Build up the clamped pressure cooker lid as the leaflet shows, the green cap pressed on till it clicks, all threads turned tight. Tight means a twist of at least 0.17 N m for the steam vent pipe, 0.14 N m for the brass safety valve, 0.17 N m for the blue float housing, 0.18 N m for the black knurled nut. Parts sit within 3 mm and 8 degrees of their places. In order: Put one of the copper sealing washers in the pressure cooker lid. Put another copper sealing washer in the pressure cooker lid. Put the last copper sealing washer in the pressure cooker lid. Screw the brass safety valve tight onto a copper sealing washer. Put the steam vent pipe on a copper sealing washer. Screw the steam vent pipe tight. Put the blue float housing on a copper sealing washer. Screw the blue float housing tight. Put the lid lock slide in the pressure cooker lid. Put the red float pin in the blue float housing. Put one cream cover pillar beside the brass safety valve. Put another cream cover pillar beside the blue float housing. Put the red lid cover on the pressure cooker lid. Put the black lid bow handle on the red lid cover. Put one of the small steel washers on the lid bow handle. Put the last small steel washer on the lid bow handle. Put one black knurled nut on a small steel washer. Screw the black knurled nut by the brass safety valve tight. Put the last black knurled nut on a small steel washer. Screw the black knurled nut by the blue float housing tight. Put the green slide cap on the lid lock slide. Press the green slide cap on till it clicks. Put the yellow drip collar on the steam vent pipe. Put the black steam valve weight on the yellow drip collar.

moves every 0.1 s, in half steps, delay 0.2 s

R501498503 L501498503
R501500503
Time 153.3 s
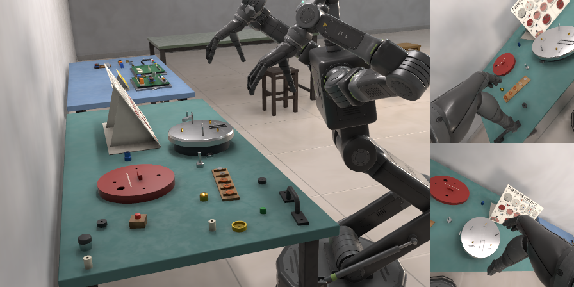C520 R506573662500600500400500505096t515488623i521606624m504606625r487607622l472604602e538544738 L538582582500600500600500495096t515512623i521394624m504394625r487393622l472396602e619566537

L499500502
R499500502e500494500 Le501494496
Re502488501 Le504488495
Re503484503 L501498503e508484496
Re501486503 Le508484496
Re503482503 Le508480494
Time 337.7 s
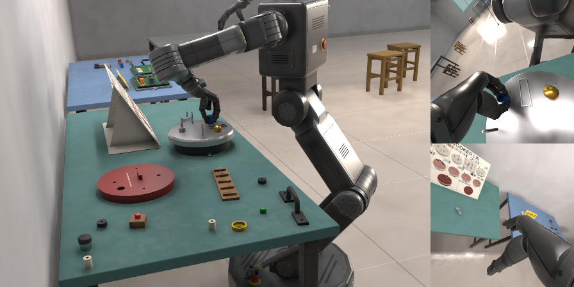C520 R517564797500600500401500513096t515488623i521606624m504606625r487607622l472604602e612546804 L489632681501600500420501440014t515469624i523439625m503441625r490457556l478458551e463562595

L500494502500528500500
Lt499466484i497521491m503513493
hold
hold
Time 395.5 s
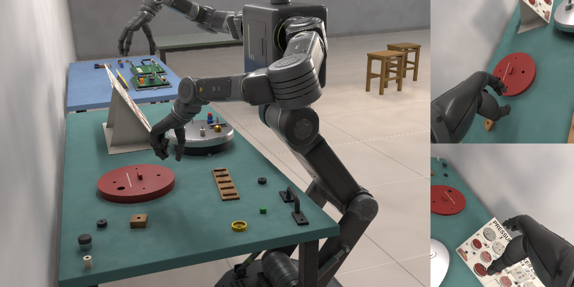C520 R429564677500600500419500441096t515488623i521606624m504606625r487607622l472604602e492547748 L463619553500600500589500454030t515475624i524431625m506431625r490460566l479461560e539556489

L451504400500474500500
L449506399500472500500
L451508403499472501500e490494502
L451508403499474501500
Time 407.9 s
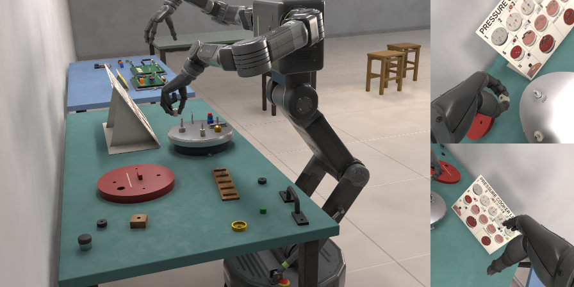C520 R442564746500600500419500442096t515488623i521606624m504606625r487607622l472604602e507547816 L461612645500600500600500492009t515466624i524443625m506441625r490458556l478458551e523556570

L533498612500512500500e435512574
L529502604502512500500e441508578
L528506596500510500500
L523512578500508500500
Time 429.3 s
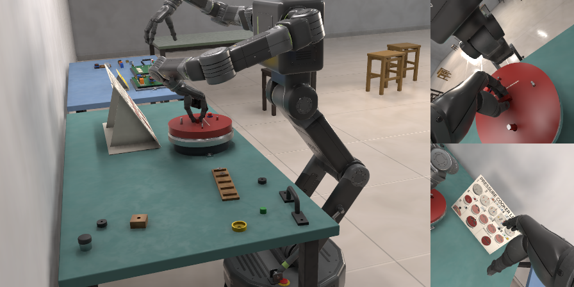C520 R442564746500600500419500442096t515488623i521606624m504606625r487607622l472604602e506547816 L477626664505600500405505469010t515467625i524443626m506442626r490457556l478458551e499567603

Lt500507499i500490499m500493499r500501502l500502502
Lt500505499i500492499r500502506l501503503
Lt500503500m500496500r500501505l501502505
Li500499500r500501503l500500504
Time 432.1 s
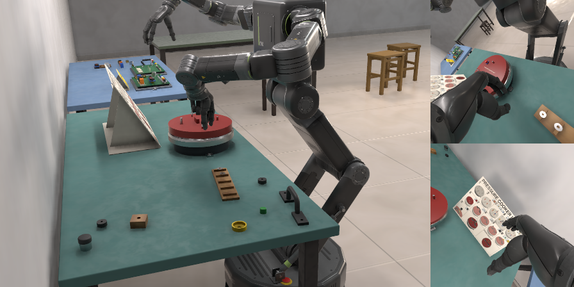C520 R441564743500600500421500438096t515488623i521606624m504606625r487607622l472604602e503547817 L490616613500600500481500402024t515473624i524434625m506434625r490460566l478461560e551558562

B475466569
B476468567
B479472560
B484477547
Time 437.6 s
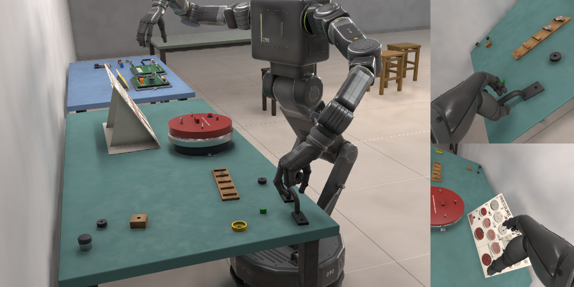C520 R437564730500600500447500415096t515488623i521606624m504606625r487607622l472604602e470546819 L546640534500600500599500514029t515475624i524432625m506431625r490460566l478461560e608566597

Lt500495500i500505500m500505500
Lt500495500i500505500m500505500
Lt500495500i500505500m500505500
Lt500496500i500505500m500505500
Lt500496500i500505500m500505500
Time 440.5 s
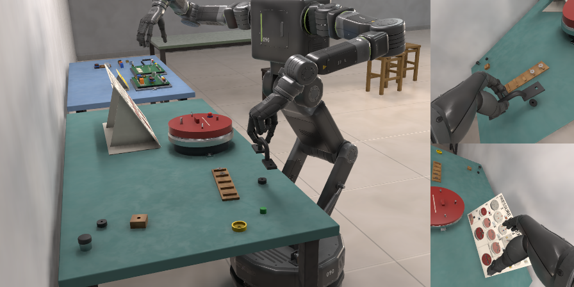C520 R437564730500600500447500415096t515488623i521606624m504606625r487607622l472604602e470546819 L528614568500600500598500518009t515465624i524442625m507442625r490458556l478459551e623551597

L447478600
L448480601
L447480600500496500500
L446484601
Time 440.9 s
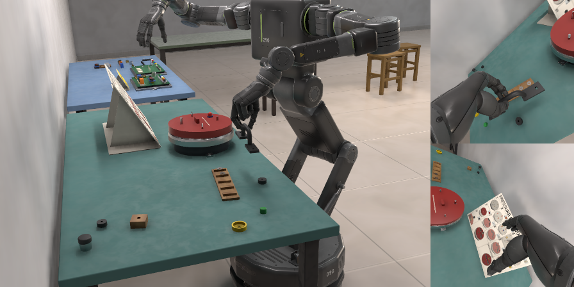C520 R437564730500600500447500415096t515488623i521606624m504606625r487607622l472604602e470547819 L517609588500600500598500520009t515465624i524442625m507442625r490458556l478459551e618549596

L446486601
L446486601502498499500e418500494
L448488601502496499500e409498499
L447488603500496500500e404498503
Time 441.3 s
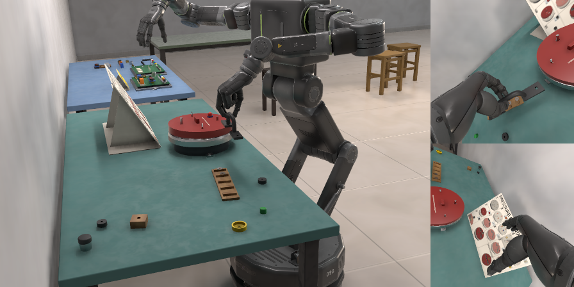C520 R437564730500600500447500415096t515488623i521606624m504606625r487607622l472604602e470547819 L506606609500600500598500522009t515465624i524442625m507442625r490458556l478459551e606550594

L447492603e400504510
L446490601501498502500e394504519
L447492603501496502500e392504526
L448496601
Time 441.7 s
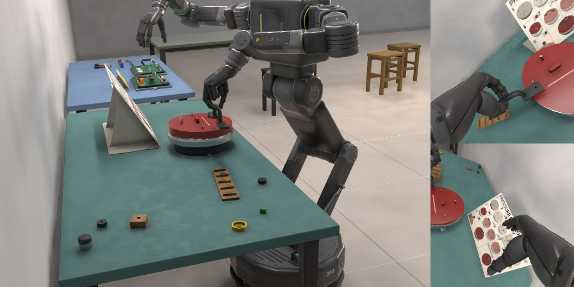C520 R437564730500600500447500415096t515488623i521606624m504606625r487607622l472604602e470547819 L495604629500600500597500524009t515465624i524442625m507442625r490458556l478459551e587550594

L450500597498498501500
L452500590498498501500
L461506578
L469512564500498500500e436506539
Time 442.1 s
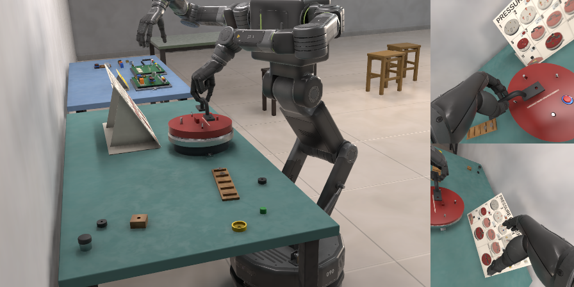C520 R437564730500600500447500415096t515488623i521606624m504606625r487607622l472604602e470547819 L484604650500600500597500526009t515465624i524442625m507442625r490458556l478459551e566552601

L482512541
L492504519
hold
L503498497501500502500
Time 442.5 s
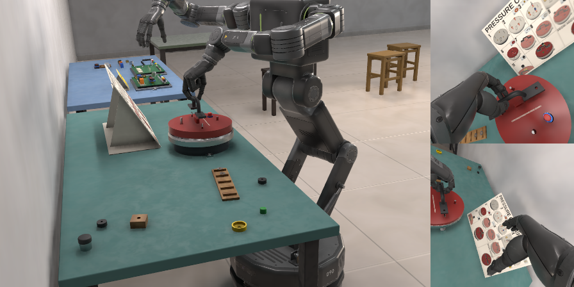C520 R436564730500600500447500416096t515488623i521606624m504606625r487607622l472604602e470546819 L477606663500600500596500528009t515465624i524442625m507442625r490458556l478459551e552553609

hold
hold
hold
hold
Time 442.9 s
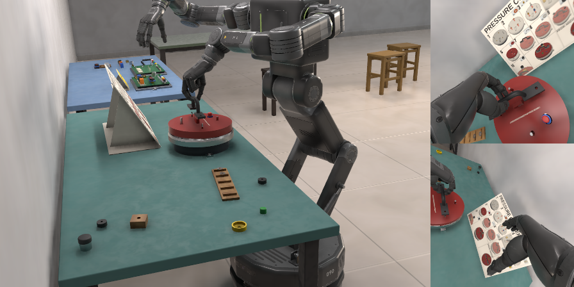C520 R437564730500600500447500415096t515488623i521606624m504606625r487607622l472604602e470547819 L477606664500600500596500528009t515465624i524442625m507442625r490458556l478459551e552554609

L504498499
L506498498
hold
hold
hold
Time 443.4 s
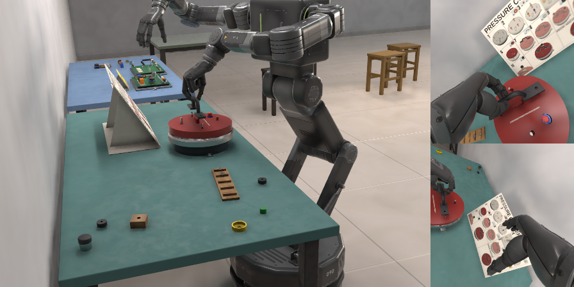C520 R437564730500600500447500416096t515488623i521606624m504606625r487607622l472604602e470546819 L477606663500600500596500528009t515465624i524442625m507442625r490458556l478459551e552554609

L500510500502498496500i499509497r500499499l500499500
L499522498505496493500
L500524500
L502516499
L503510500
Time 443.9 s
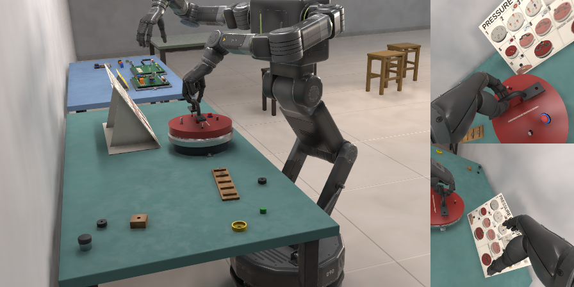C520 R437564730500600500447500415096t515488623i521606624m504606625r487607622l472604602e470546819 L477609663503600502596497529009t515465624i525442625m507442625r490457556l478458551e552555609

L502508499
L503506500
L503506500
hold
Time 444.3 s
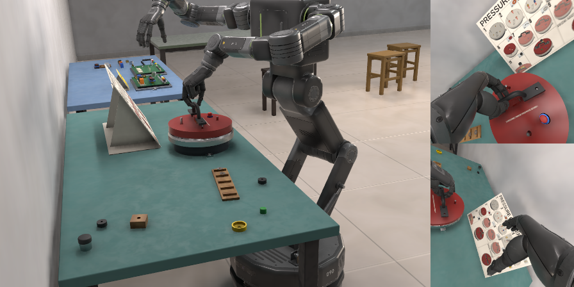C520 R437564730500600500447500415096t515488623i521606624m504606625r487607622l472604602e470547819 L476612663503600502596497529009t515465624i525442625m507442625r490457556l478458551e552557609

hold
hold
L503504497
L503510497500498500500
L502514499
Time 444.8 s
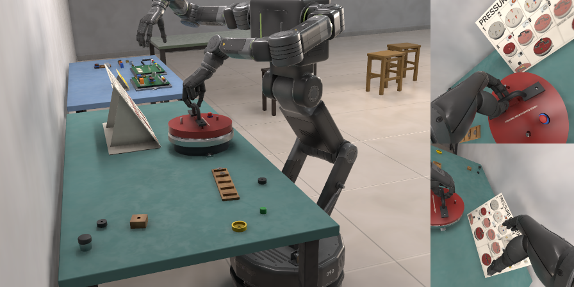C520 R437564730500600500447500415096t515488623i521606624m504606625r487607622l472604602e470547819 L477613664503600502596497529009t515465624i525442625m507442625r490457556l478458551e552558610

L503514500
L503510500
L503506500
L502502499
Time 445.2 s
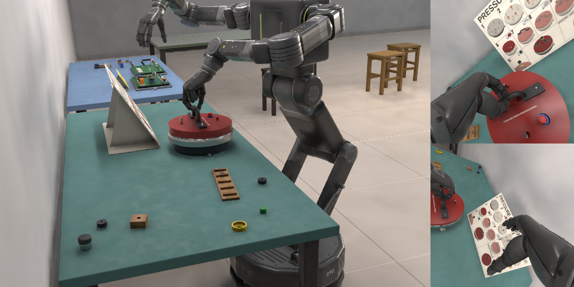C520 R437564730500600500447500415096t515488623i521606624m504606625r487607622l472604602e470547819 L477615663503600502595497530009t515465624i525442625m507442625r490457556l478458551e552559610

hold
hold
Lt501490497i499504499m499505498
L502498499t499500500i500501500m500501500
Lt500501500i500499500m500499500
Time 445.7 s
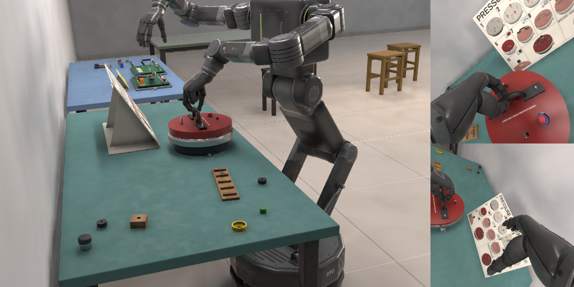C520 R437564730500600500447500415096t515488623i521606624m504606625r487607622l472604602e470546819 L477616663503600502595497530009t515465624i525442625m507442625r490457556l478458551e552560610

Lt500501500i500498500m500498500
Lt500501500i500497500m500497500
Lt500502500i500497500m500497500
Lt500506500i500493500m500494500r500501504l501502502
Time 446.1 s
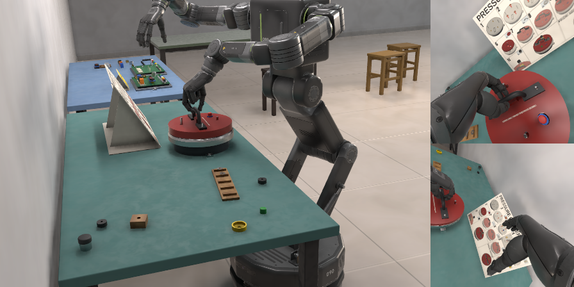C520 R437564730500600500447500415096t515488623i521606624m504606625r487607622l472604602e470547819 L477616663503600502595497530013t515468624i525441625m507440625r490457556l478458551e552560610

Ll500501503
Lt500503500i499496500r500502507l500502506
Ll500501504
L505484496500498500500r500500503
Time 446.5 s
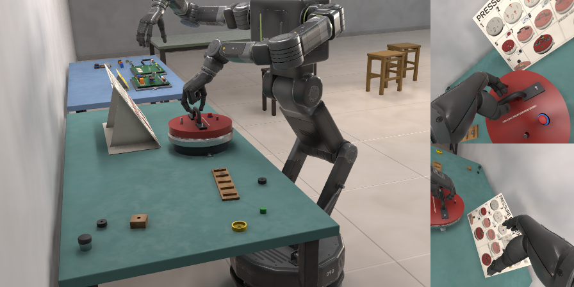C520 R437564730500600500447500415096t515488623i521606624m504606625r487607622l472604602e470547819 L477616663503600502595497530025t515473624i525434625m507434625r490458559l478459553e552560610

L507460489500494500500r500500502l501500502e501474494
L512448464498484501500r500500502e513466484
L523456430497470503500l500500502e533472473
L533478404497462503500r500500501e549486468
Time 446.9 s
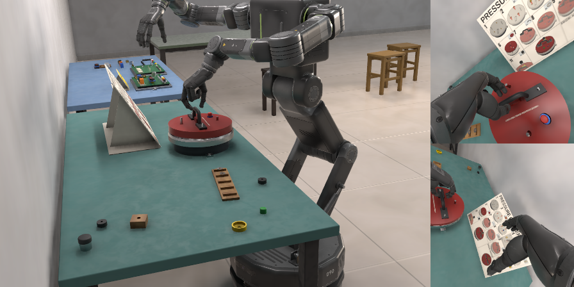C520 R437564730500600500447500415096t515488623i521606624m504606625r487607622l472604602e470547819 L477612662503600502594497533025t515474624i524433625m507434625r490459564l479461558e552558609

L533500398497460503500l500500501e551502471
L527512419498468501500e539504478
L514510460498484501500e516504492
L504502489
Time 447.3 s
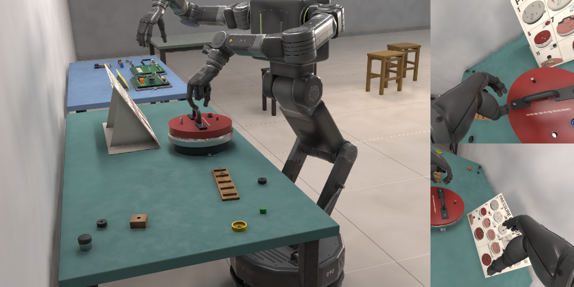C520 R437564730500600500447500415096t515488623i521606624m504606625r487607622l472604602e470546819 L482608644500600501583499555025t515474624i524433625m507434625r490459566l478461559e561555604

hold
hold
hold
hold
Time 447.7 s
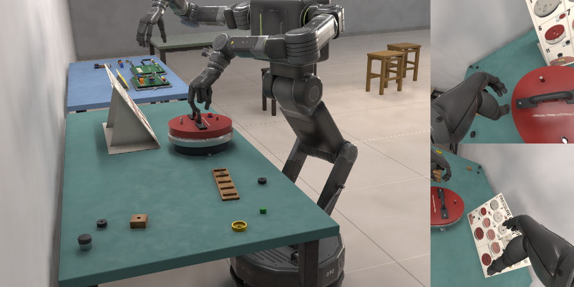C520 R436564730500600500447500415096t515488623i521606624m504606625r487607622l472604602e470547819 L483609641500600500581500559025t515474624i524433625m507434625r490459566l478461559e563555602

hold
hold
Lt500501500i500498500
Lt500509502i499488502m499508494
Lt500522502i497475502m498521476
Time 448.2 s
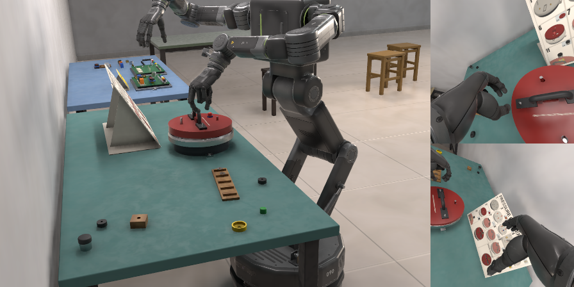C520 R437564730500600500447500415096t515488623i521606624m504606625r487607622l472604602e470547819 L483609641500600500581500559026t515474624i524433625m507434625r490459566l478461559e563555602

Lt500531500i495469499m499522461
Lt501528497i495475496m500512461
Li496487496m501502477
Lt500508498i496495498m501501492
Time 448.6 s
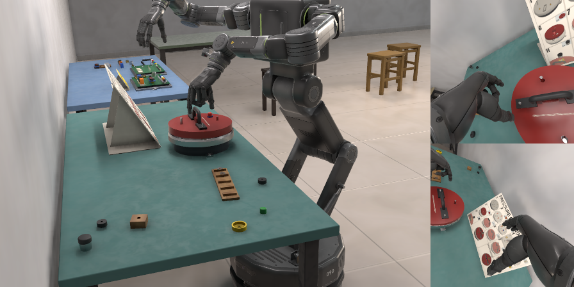C520 R437564730500600500447500415096t515488623i521606624m504606625r487607622l472604602e470547819 L483609641500600500581500559056t515500626i520403627m505457591r490459566l478461559e563555602

Lm501499496
hold
Lm500499498
L506492488500494500500t500494502i500510502
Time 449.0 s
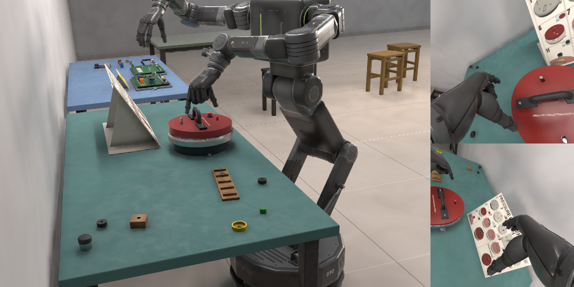C520 R437564730500600500447500415096t515488623i521606624m504606625r487607622l472604602e470547819 L483609641500600500581500559072t515512623i515394624m506457575r490459566l478461559e563555602

L513484466500486500500t500489502i500511502
L521484437500476500500t500487501i500512501
L529494412500468500500t500489499i500511493
L533510395500464500500t500492494i500511489e549500481
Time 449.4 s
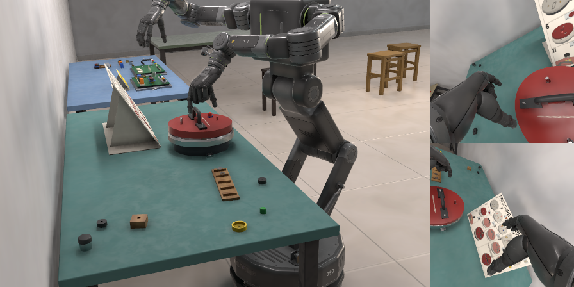C520 R437564730500600500447500415096t515488623i521606624m504606625r487607622l472604602e470547819 L484608637500600500577500564059t515504625i515405626m506456574r490459566l478461559e564555602

L534524390500462500500t500491488i501511483e549504484
L532534391500462500500t500489484i501510489e544512487
L532544394498460501500t500490487i501510494e536514491
L532554399498462501500t501488493i501509499
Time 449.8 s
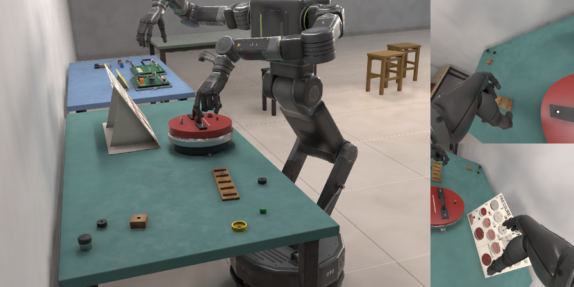C520 R437564730500600500447500415096t515488623i521606624m504606625r487607622l472604602e470547819 L490611616500600501559499581036t516490616i516422611m506456574r490459566l478461559e574555598

L531564408498464501500t502490498
L527576419500466500500t501496500i501504500
L521586434500470500500i500502500
L514586457500476500500t500501500
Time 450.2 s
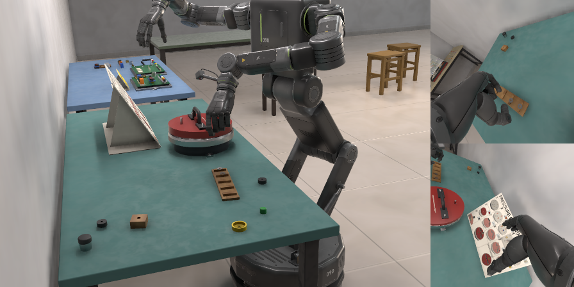C520 R437564730500600500447500415096t515488623i521606624m504606625r487607622l472604602e470547819 L496623596500600500536500593018t517476607i517432608m506456574r490459566l478461559e580559597

L509580477498480501500t500497500e483536514
L505558491497486500500t500499499i500502499
L503528497t500496498i501505498m500500498r500500499l501500499
Lt500500499i500501500m500500501r500500501l501500500
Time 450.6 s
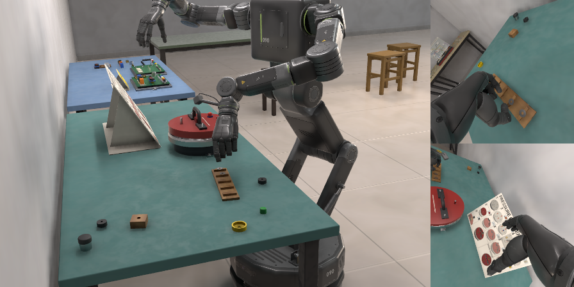C520 R437564730500600500447500415096t515488623i521606624m504606625r487607622l472604602e470547819 L499639588500600500519500598016t517475607i517433608m506456574r490459566l478461559e579567599

Lt500499501i499498501m500500501
Li499497501l500500501
L502500499i500499500
L504512499
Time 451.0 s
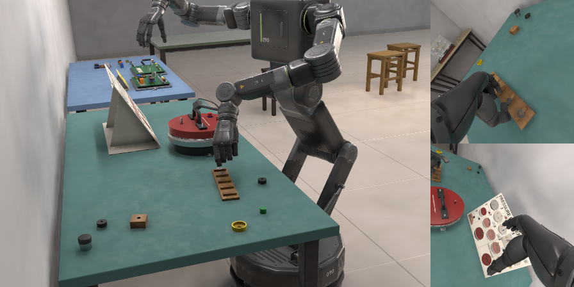C520 R437564730500600500447500415096t515488623i521606624m504606625r487607622l472604602e470546819 L499642588500600500518500598014t517474606i517434608m506457574r490459566l479461559e578569600

L507526499
L507534499
L504534499
L503530500
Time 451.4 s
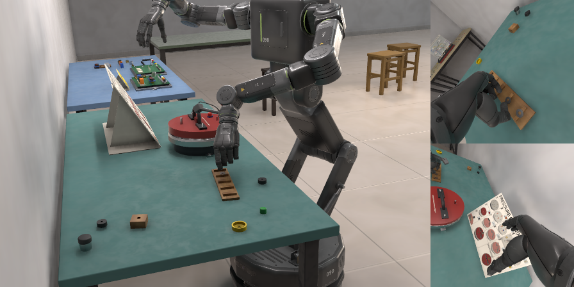C520 R437564730500600500447500415096t515488623i521606624m504606625r487607622l472604602e470546819 L499645588500600500518500598014t517473607i517433608m506457574r490459566l479461560e578570600

L503522500
hold
L502502499
hold
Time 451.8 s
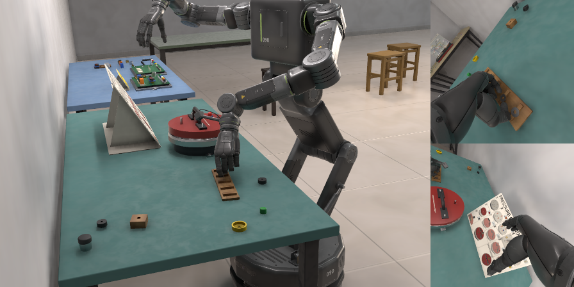C520 R437564730500600500447500415096t515488623i521606624m504606625r487607622l472604602e470546819 L500651588500600500518500598014t517473607i517433608m506457574r490459567l479461560e577573601

Lt501495500i501505500
L503498500
Li500505500
Li500505500
Lt499499499i500505500
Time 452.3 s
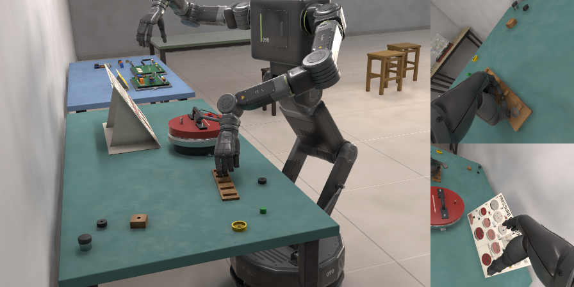C520 R437564730500600500447500415096t515488623i521606624m504606625r487607622l472604602e470546819 L499651588500600500518500598007t518469607i518437608m506457574r490459566l479461560e577573602

Lt500498500i501505500
Lt500500499i500501499r500500499
Lt501498498i501503498m500500497r500500497l500500498
hold
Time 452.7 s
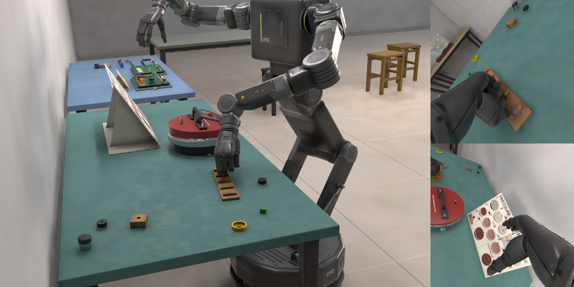C520 R437564730500600500447500415096t515488623i521606624m504606625r487607622l472604602e470546819 L500651588500600500518500598005t517468607i518441609m506457574r490459566l479461560e577573601

Lt500496498i500504498m500500497r500500497l501500497
Li500504498m500500497r500500497
Lm500500497l500500498
Lt500497498m500500497r500500497l500500498
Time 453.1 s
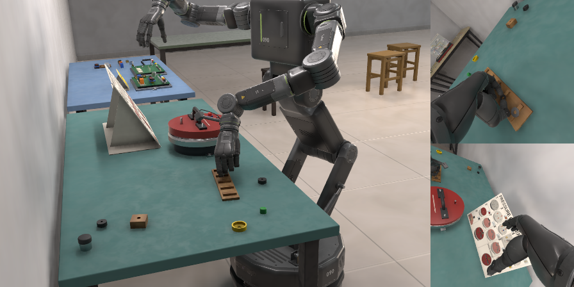C520 R437564730500600500447500415096t515488623i521606624m504606625r487607622l472604602e470546819 L500651588500600500518500598004t518468606i518441608m506456571r490459563l479461557e577573601

L502496499
L503480500501502502500m500500497r500500497l500499498
L501456502501506502500e510474487
L497430513500512500500e510462484
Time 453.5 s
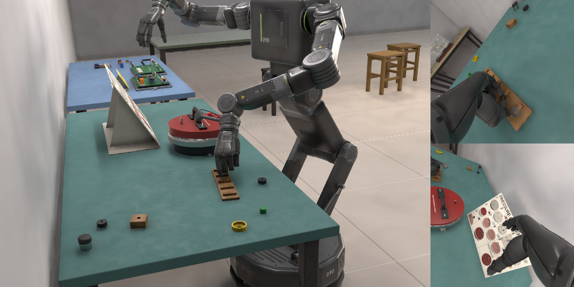C520 R437564730500600500447500415096t515488623i521606624m504606625r487607622l472604602e470546819 L500650588500600500518500598004t518468607i518441608m506456568r491460560l479460555e577573601

L492414528500518500500m500499498r499499499l500499498e510458484
L488410549500524500500e508460488
L482418566500528500500e496464493
L476426584500532500500
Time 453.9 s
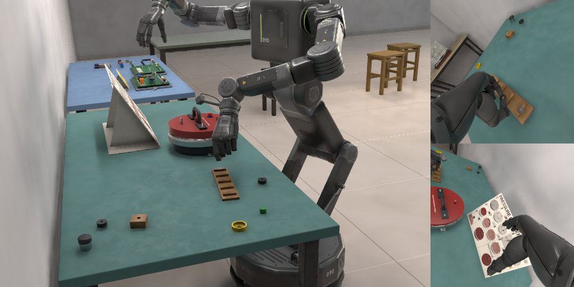C520 R437564730500600500447500415096t515488623i521606624m504606625r487607622l472604602e470547819 L498636591500600500527500596004t518467606i518441608m506456565r490459558l478459552e580567599

L474440591502534499500
L472450598502534499500
L471458601500534500500e461484509
L469466608500536500500e453486512
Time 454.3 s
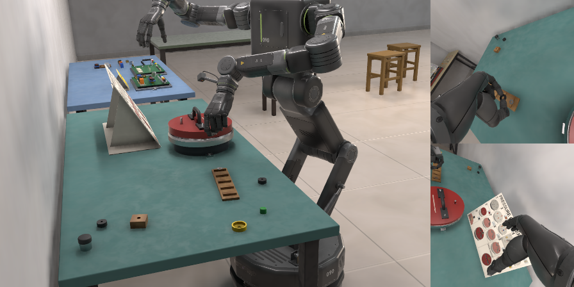C520 R437564730500600500447500415096t515488623i521606624m504606625r487607622l472604602e470547819 L493623608500600500548500588004t518467606i518441608m506455564r490459558l478459552e578561598

L469472605500536500500e451492516
L471482601502534499500e451498519
L474492591503532500500e455502521
L480508573501526502500e464508519
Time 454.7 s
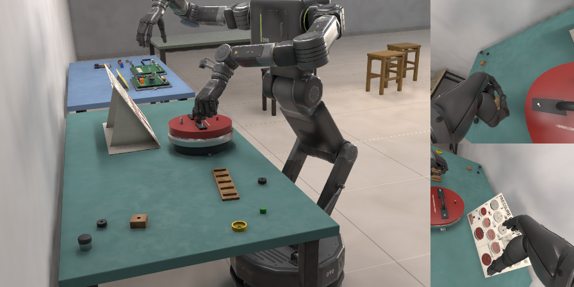C520 R437564730500600500447500415096t515488623i521606624m504606625r487607622l472604602e470547819 L487616630500600499568500573004t518467606i518441608m506455564r490459558l478459552e569559600

L487516554501520502500e473514517
L494514528e485510510
hold
hold
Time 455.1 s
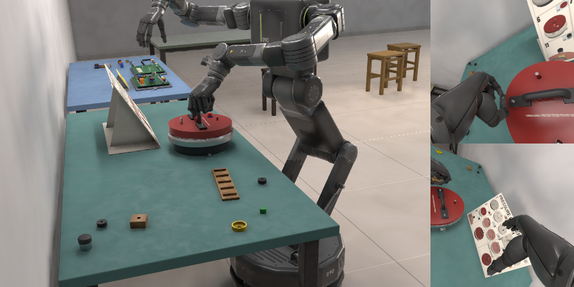C520 R437564730500600500447500416096t515488623i521606624m504606625r487607622l472604602e470546819 L483618643500600500579500561004t518467606i518441608m506455564r490459558l478459552e561560604

L503498500
L503498500
L503508500
L503524500
L504534499
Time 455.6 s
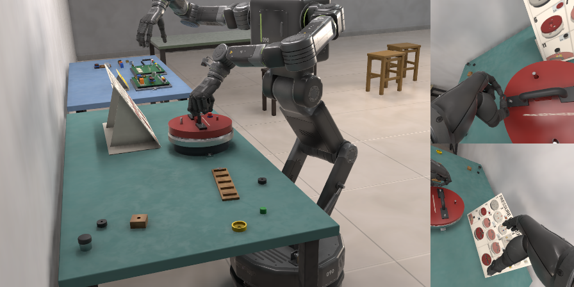C520 R437564730500600500447500415096t515488623i521606624m504606625r487607622l472604602e470547819 L483619644500600500580500561004t518467606i518441608m506455564r490459558l478459552e561560605

L503532500
L503524500
L502514499
L502510499
